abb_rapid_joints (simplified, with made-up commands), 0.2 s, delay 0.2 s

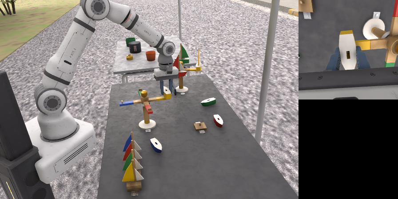R joints 30 32 101 1 49 -77, 521 -266 175, -3 3 -100, -71 70 4, 31. Torso joints 533. Base. Camera -477 -873 737, 72 52 -46, 55 -83 -9
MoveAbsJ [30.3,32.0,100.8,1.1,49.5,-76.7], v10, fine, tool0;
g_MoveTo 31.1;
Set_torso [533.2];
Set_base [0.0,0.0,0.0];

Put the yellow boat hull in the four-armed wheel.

MoveAbsJ [30.3,32.4,101.1,1.1,48.8,-76.6], v10, fine, tool0;
g_MoveTo 0.0;
Set_base [0.1,0.0,0.0];
